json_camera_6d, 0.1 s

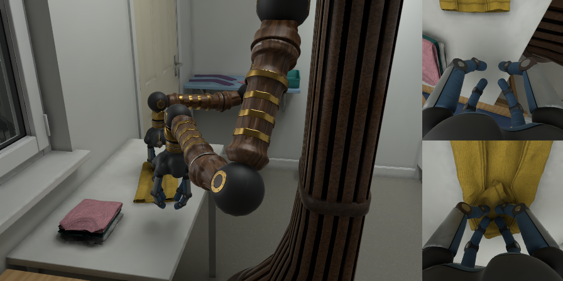R -210 107 1574, 0 92 38, -78 -24 58, 22, tips 0 -21 179, 21 0 179, 0 20 179, -21 0 179. L -133 193 1197, -12 93 36, 63 -21 75, 45, tips 0 32 179, 32 0 179, 0 -32 179, -33 0 179. Base. Camera 1521, -1 -92 -38
{"right": {"position": [-0.210, 0.107, 1.574], "rotation": [-0.624, 0.303, -0.720, -0.781, -0.236, 0.578], "gripper": 0.022, "thumb": [0.000, -0.021, 0.179], "index": [0.021, 0.000, 0.179], "middle": [0.000, 0.020, 0.179], "ring": [-0.021, 0.000, 0.179]}, "left": {"position": [-0.133, 0.193, 1.197], "rotation": [-0.770, -0.317, 0.553, 0.625, -0.207, 0.753], "gripper": 0.045, "thumb": [0.000, 0.032, 0.179], "index": [0.032, 0.000, 0.179], "middle": [0.000, -0.032, 0.179], "ring": [-0.033, 0.000, 0.179]}, "base": [0.000, 0.000, 0.000]}

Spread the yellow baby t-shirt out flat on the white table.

{"right": {"position": [-0.209, 0.108, 1.575], "rotation": [-0.624, 0.306, -0.719, -0.781, -0.236, 0.578], "gripper": 0.023, "thumb": [0.000, -0.021, 0.179], "index": [0.022, 0.001, 0.179], "middle": [-0.001, 0.022, 0.179], "ring": [-0.021, 0.000, 0.179]}, "left": {"position": [-0.136, 0.190, 1.203], "rotation": [-0.771, -0.320, 0.551, 0.625, -0.215, 0.750], "gripper": 0.045, "thumb": [0.000, 0.032, 0.179], "index": [0.032, 0.000, 0.179], "middle": [0.000, -0.032, 0.179], "ring": [-0.032, 0.000, 0.178]}, "base": [0.000, 0.000, 0.000]}
